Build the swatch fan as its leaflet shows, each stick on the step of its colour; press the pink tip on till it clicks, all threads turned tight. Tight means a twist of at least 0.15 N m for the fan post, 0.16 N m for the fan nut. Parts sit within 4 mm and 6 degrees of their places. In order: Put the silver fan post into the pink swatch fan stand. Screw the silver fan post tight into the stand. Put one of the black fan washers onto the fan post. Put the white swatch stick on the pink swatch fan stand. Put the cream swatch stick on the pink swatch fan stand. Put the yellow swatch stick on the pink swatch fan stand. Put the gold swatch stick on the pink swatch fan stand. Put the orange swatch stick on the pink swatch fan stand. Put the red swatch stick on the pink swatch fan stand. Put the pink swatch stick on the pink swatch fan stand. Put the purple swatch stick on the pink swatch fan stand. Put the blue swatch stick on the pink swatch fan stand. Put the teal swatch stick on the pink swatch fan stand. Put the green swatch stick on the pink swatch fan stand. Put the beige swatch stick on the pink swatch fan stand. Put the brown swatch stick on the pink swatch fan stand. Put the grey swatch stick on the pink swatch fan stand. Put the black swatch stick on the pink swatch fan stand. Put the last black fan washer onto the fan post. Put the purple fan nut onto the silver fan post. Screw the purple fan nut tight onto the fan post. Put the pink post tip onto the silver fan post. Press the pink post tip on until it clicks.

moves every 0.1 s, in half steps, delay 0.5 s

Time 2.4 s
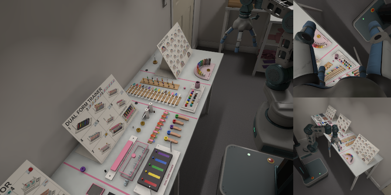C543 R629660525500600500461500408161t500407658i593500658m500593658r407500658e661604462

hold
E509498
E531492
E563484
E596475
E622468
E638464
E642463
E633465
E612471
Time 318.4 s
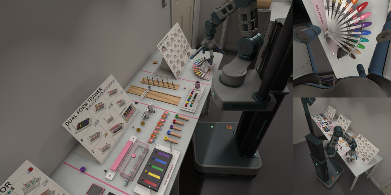C543 R599711576500600500489500599142t500419657i624500638m500580657r376500638e632597533

R413494432499510502500
R412494434499510502500
R411494435499512502500e453508501
R410496437499512502500
R413496436499512502500
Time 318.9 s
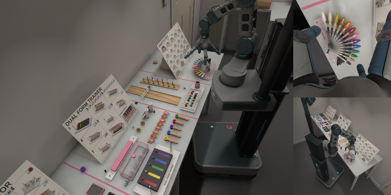C543 R584706563500600501495499600142t500419657i624500638m500580657r376500638e629596529

R408498440500514500500
R405500443500514500500
R405502443499514502500
R405504448499514502500
R404506449499514502500
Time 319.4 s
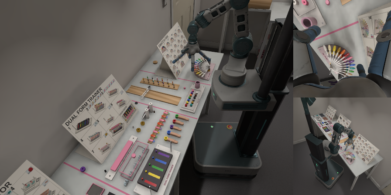C543 R561705545500600501506499600142t500419657i624500638m500580657r376500638e617597530

R402508451499514502500
R402510456499514502500e419530487
R401514460499514502500e417536486
R400518462502514501500e413538481
R399522463502516501500e411540481
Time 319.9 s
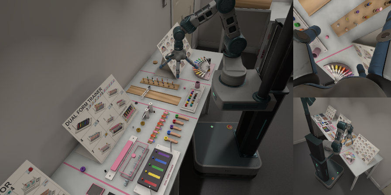C543 R534705528501600500520500598142t500419657i624500638m500580657r376500638e591601528

R398528468500516503500e409544480
R402536475500516503500e415546482
R408542482500514503500e417552483
R424548490499512502500
R441554497499510502500
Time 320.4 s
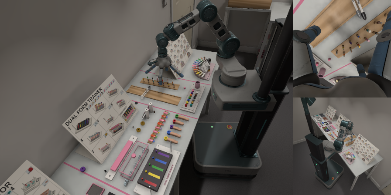C543 R510708518501600500532500595142t500419657i624500638m500580657r376500638e572609524

R460552501500506503500
R477544501500504503500
R492532501
R499520502
R502510501
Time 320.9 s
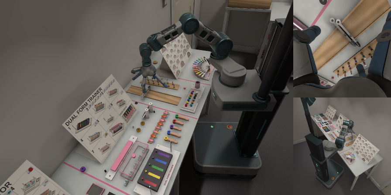C543 R485718511501600500545500589142t500419657i624500638m500580657r376500638e549622520

hold
hold
hold
R500506500
R500514500
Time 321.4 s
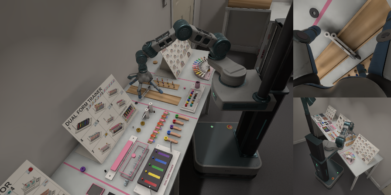C543 R479728511500600500549500587142t500419657i624500638m500580657r376500638e542629519

R500522500
R500524500
R500520500
R500512500
R500506500
hold
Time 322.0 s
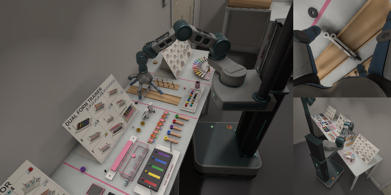C543 R479730511500600500548500587142t500419657i624500638m500580657r376500638e541629519

hold
hold
Rt500506500m500494500
hold
Rt500506500m500494500
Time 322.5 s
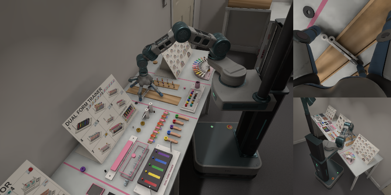C543 R479735511500600500548500587142t500419657i624500638m500580657r376500638e540632518

hold
Ri499500501r501500501
Rm500498501
Rr502500502
Ri499500501
hold
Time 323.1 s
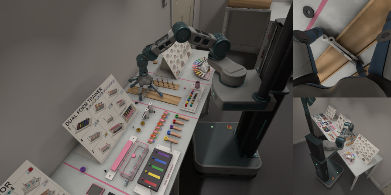C543 R479735511500600500548500587132t500425657i624500638m500576657r376500638e540632518

R503498500
R504496498
R505494496
R505490496
R505486496
R506484499
R503484500
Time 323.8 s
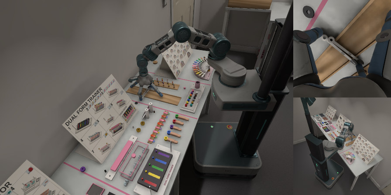C543 R479734511500600500548500587132t500425657i622500640m500576658r378500640e541631518

R500488500
R501494498
Re506508502
hold
hold
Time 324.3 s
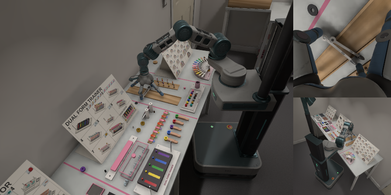C543 R481732510500600500548500587132t500425657i622500640m500576658r378500640e542629518

hold
R500488500
R506472502
R523452502500496500500
R543436505500492500500
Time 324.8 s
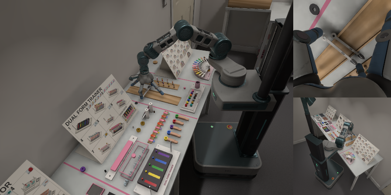C543 R481730510500600500548500587132t500425657i622500640m500576658r378500640e543629518

R566432510500490500500
R586438516501488498500
R598450525500486497500
R601460530500486497500
R602470535500486497500
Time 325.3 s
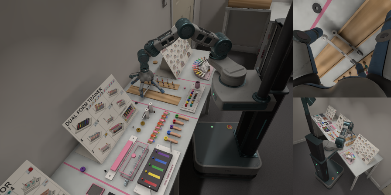C543 R484723510500600500547500588132t500425657i622500640m500576658r378500640e550622519

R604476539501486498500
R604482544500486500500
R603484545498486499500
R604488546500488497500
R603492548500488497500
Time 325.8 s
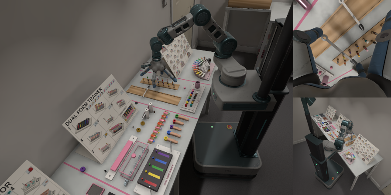C543 R505710515499600500537500593132t500425657i622500640m500576658r378500640e569610523

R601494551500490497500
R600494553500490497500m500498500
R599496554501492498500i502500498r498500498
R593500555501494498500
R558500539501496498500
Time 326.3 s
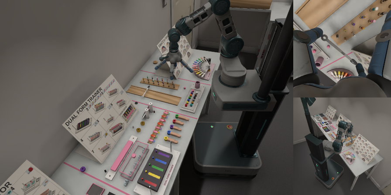C543 R535704528499600500524500597132t500425657i622500640m500576658r378500640e599599529

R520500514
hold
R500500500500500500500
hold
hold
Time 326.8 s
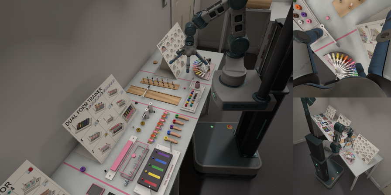C543 R559703542499600500517500599128t500426657i623500639m500573658r377500639e617596529

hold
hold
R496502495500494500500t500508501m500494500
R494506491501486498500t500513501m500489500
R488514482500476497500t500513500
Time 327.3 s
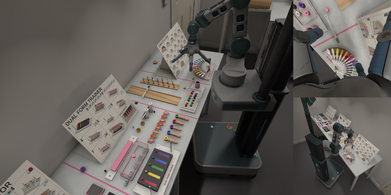C543 R562703544499600500516500599128t500426657i624500638m500573658r376500638e619596529

R485520472500464500500t500511500m500489500
R481524465502450504500t500511500m500489500
R478528458505442506500t500512500m500489500
R476532454507438507500t500512500m500489500
R474534453509436509500t500512500m500488500
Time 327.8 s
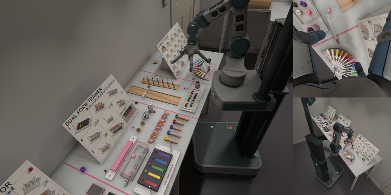C543 R561704542500600500509500600112t500435658i624500638m500567658r376500638e618596529

R477534457510440507500t500513500m500488500
R480536462508446506500t500513500m500487500
R484534467508454503500t500513500m500487500
R488532472504462501500t500513500m500487500
R489530480503472500500t500513499m500486499
